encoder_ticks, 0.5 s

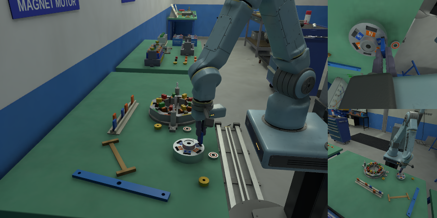R joints -33 27 -2 126 -7 31 89, 402 208 82, 0 -1 -100, -92 -39 0, 6. Torso joints 542. Base. Camera 450 920 498, 9 -90 -43, -99 -10 1
1676,2360,2030,3480,1970,2403,3063,6,542,0,0,2048

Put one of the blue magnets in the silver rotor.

1684,2374,2036,3484,1983,2379,3061,0,542,0,0,2048
